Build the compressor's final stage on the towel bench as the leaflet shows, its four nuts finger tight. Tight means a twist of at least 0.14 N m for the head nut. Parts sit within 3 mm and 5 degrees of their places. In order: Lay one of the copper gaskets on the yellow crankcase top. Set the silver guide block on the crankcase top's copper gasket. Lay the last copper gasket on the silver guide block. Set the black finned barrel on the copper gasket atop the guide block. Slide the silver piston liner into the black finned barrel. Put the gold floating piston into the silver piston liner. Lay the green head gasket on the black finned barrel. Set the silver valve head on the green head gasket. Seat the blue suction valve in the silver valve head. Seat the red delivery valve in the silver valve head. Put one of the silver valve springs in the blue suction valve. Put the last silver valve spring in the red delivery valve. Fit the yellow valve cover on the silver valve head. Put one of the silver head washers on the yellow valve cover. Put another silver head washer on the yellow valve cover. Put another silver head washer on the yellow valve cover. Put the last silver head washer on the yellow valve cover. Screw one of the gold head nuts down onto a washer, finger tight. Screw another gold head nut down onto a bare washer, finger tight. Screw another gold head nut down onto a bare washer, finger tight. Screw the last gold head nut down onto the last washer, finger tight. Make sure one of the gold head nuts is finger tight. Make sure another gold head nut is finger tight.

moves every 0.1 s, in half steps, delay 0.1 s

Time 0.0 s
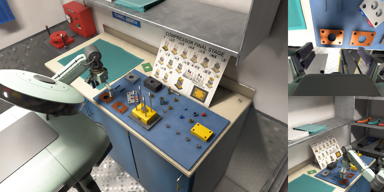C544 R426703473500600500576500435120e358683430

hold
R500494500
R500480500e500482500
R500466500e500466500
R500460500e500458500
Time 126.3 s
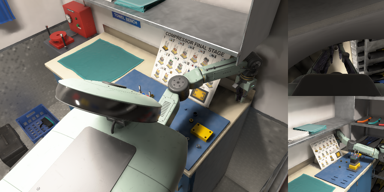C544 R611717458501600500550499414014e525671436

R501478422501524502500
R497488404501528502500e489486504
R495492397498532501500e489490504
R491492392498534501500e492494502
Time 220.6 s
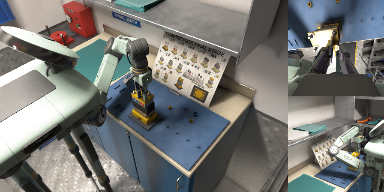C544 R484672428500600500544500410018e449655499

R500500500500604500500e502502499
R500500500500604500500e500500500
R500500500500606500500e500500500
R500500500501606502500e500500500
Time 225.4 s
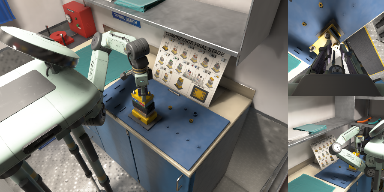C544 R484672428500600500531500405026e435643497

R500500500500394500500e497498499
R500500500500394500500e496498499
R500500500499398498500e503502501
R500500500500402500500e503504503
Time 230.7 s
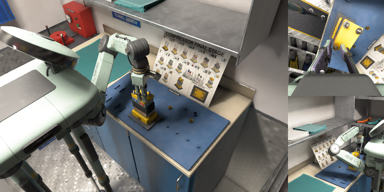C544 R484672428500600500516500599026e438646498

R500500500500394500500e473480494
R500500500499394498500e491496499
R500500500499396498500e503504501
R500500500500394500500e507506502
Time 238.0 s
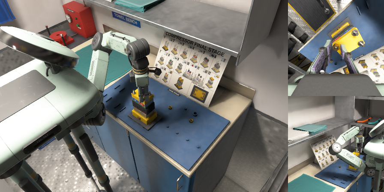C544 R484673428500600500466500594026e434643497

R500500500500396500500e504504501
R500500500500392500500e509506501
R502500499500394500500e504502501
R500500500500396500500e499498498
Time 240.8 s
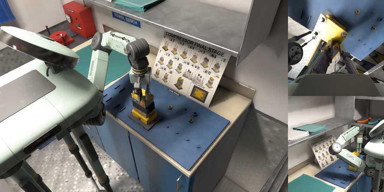C544 R484673428500600500598500482018e435643497

hold
hold
hold
R500500500500546500500
R498500501500592500500
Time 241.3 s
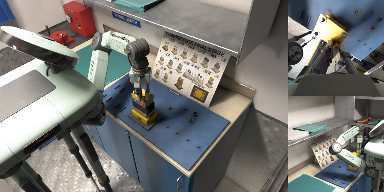C544 R484673428500600500598500478018e438646498

R498500501500606500500e567556513
R498500501500606500500e537532505
R500500500501608502500e513512502
R500500500501608502500e504504501
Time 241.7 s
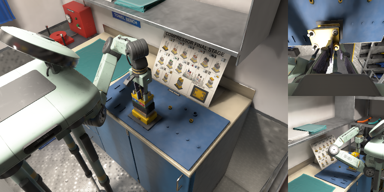C544 R484673428500600500551500414018e447653499

R498500501500606500500e496498501
R498500501500610500500e496498501
R501500502500608500500e503504501
R501500502500610500500e498500501
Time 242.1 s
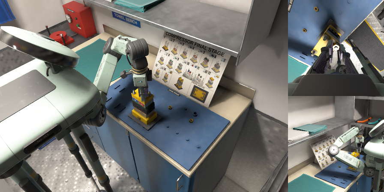C544 R484673428500600500473500404018e447654500

R501500502500608500500e496496499
R501500502500606500500e499498498
R501500502500606500500e504502499
R501500502500610500500e496496499
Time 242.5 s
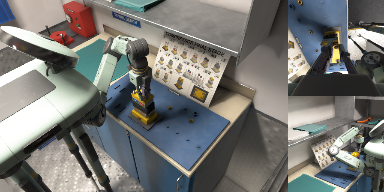C544 R484673429500600500411500454018e447654500

R500500500500608500500e495494497
R502500499502608499500e502500499
R502500499500606500500e506504500
R502500499500600500500e506504500
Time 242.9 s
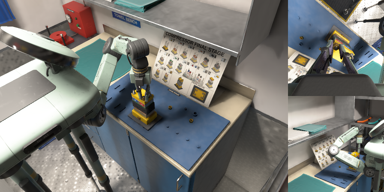C544 R484673429500600500406500534018e447654499

R500500500500562500500
R500500500500524500500e502500499
R500500500500508500500e492494500
R500500500500510500500e491492499
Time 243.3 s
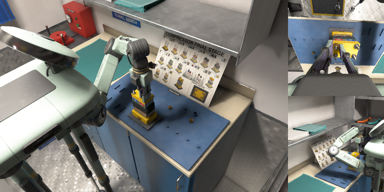C544 R484673429500600500426500567018e447654499

R500500500500510500500e496496499
R500500500500506500500
R500500500500504500500
R500500500500504500500
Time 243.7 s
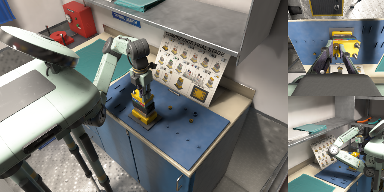C544 R484673429500600500429500571018e447653499

R500500500500504500500
R500500500500504500500
R500500500500504500500
hold
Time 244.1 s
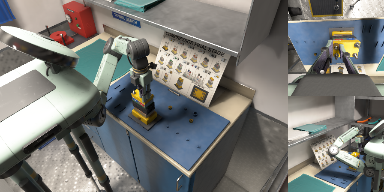C544 R484673429500600500431500572018e447654499

hold
hold
hold
R500500500500536500500e496496499
R502500499500570500500e496496499
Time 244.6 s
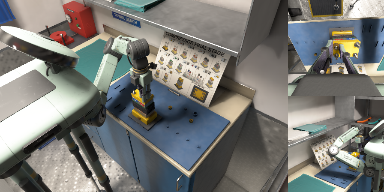C544 R484673429500600500440500580018e447653499

R502500499500582500500e497496499
R502500499500582500500e500498500
R500500500500584500500e502500499
R500500500500586500500e510508499
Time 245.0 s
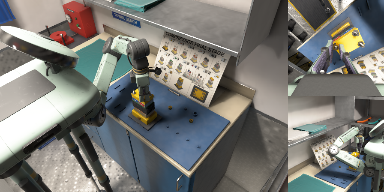C544 R485673428500600500497500600018e447653499

R500500500500586500500e513510500
R500500500500580500500e519514500
R500500500500548500500
R500500500500520500500
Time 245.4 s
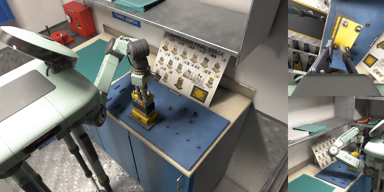C544 R485673428500600500547500588018e450655499

R500500500500510500500e504502499
R500500500500512500500
R500500500500514500500e500500500
R500500500500512500500
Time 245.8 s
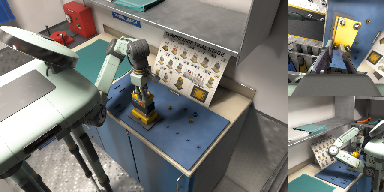C544 R485673428500600500554500584018e450656499

R500500500500508500500
hold
hold
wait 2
R500500500500502500514
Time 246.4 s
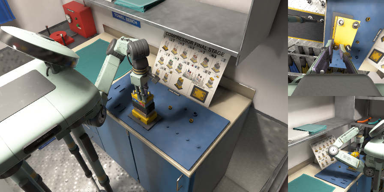C544 R485673428500600500556500583018e451656499

R500500500500502500507
hold
hold
R500500500500480500500e479484500
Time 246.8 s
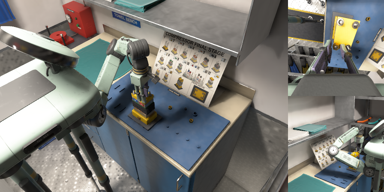C544 R485673428500600500557500582026e451656499

R500500500500442500500
R499500503500416500500e431448494
R501500502500410500500e425442488
R501500502500412500500e450460488
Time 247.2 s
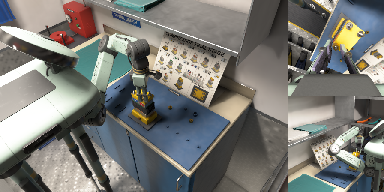C544 R485673428500600500506500600026e438646498

R500500500500410500500e475482495
R500500500499428498500e496500499
R500500500499466498500
R500500500500492500500
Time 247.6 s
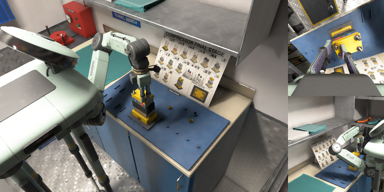C544 R485673428500600500458500591026e435644497

hold
hold
R500500500500502500483
hold
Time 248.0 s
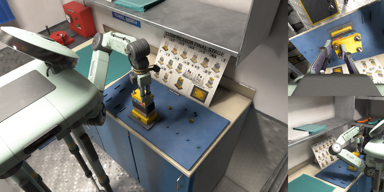C544 R485673428500600500458500591024e435644497

hold
hold
hold
hold
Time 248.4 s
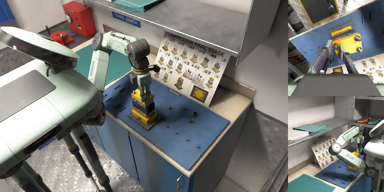C544 R485673428500600500458500591019e435644497

R500498500500506500500
R500498500500542500500
R500498500500574500500e559548515
R502500499500558500500
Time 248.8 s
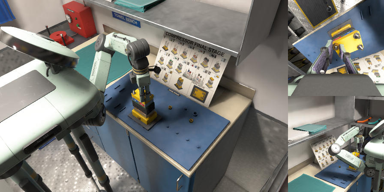C544 R484673429500600500485500599018e442649499

R504500499500522500500
R503500497500510500500
R501500497499510498500
R501500497497512499500
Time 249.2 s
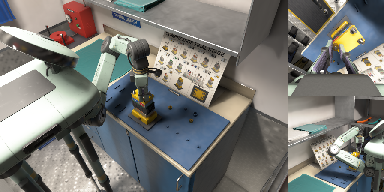C544 R484673429500600501498499600018e445652499

R503500497498512501500
hold
hold
R501500497499500498500
